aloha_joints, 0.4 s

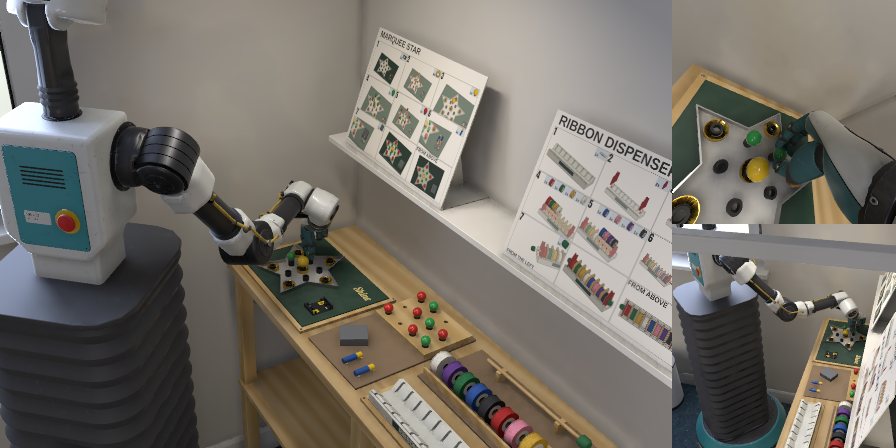R joints 29 14 60 33 -58 -37, 576 -305 47, 1 -1 -100, 91 41 1, 14, tips 15 31 124, 23 60 125, 6 60 125, -10 43 56, -22 42 51. Torso joints 447. Base. Camera -1188 -743 1160, 85 18 -49, 21 -98 1
[0.511, 0.238, 1.047, 0.571, -1.017, -0.650, 0.15, 0.015, 0.031, 0.124, 0.023, 0.060, 0.125, 0.006, 0.060, 0.125, -0.010, 0.043, 0.056, -0.022, 0.042, 0.051, 0.447, 0.000, 0.000, 0.000]

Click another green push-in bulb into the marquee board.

[0.497, 0.240, 1.085, 0.563, -1.041, -0.630, 0.00, 0.017, 0.054, 0.117, 0.022, 0.050, 0.122, 0.006, 0.050, 0.121, -0.010, 0.043, 0.056, -0.022, 0.042, 0.051, 0.447, 0.000, 0.000, 0.000]
